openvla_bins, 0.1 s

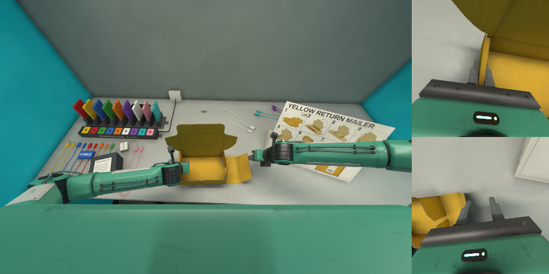R 246 110 753, -22 23 95, 97 13 20, 40. L -133 141 768, -1 0 100, 100 -1 1, 9. Base. Head 0 55. Camera 734, 0 -57 -82

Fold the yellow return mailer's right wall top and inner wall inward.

124 131 129 127 132 124 93 128 128 128 128 128 128 18 128 128 128 128 128
